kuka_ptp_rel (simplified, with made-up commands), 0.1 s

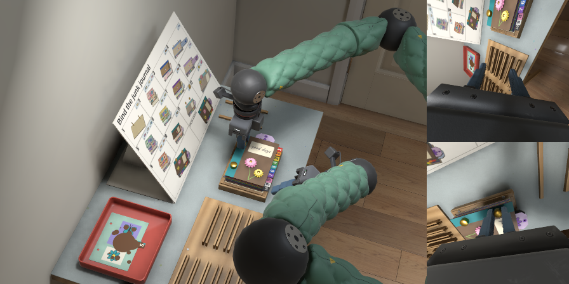R joints 94 42 -86 108 -85 95 -118, 738 -136 59, 0 0 -100, 8 -100 0, 17. L joints 137 23 -118 141 73 -78 37, 550 25 132, 70 12 -71, -70 -12 -71, 50. Torso joints 447. Base. Camera 276 971 1524, 28 -56 -78, -88 -48 3

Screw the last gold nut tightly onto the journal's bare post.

R: PTP_REL {A1 0.11, A2 0.01, A3 -0.20, A4 0.01, A5 0.03, A6 -0.14, A7 11.85}
R: GRIP(0.0)
L: PTP_REL {A1 -0.05, A2 -0.02, A3 -0.03, A4 0.01, A5 -0.07, A6 0.00, A7 0.05}
